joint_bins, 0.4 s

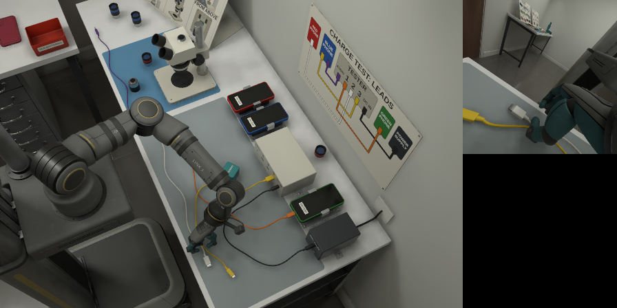R joints -27 98 -73 95 58 80 126, 317 -236 32, -4 -25 -97, -100 5 3, 12, tips 15 22 90, 15 57 91, 5 37 62. Torso joints 585. Base. Camera 215 -637 1300, 22 45 -87, 90 -43 0

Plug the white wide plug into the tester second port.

138 135 133 117 130 120 129 38 128 128 128 128 128 128 128 128 128 128 128 128 128
